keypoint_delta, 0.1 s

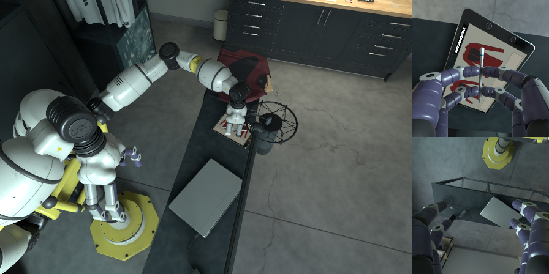R -275 784 314, 8 99 -9, 8 8 99, 177, tips 29 -102 234, 29 100 234, -29 100 234, -29 -100 234. L 181 1242 880, 0 100 0, -15 0 -99, 5, tips 29 17 210, 29 -14 210, -29 -15 210, -29 15 210. Camera 1247, 1 83 55, 100 -1 0

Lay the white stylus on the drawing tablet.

R511485499543474494508512459t500506500i500488500m500488500r500512500 L499499501497500471505500529t500516502i500481500m500482500r500518500
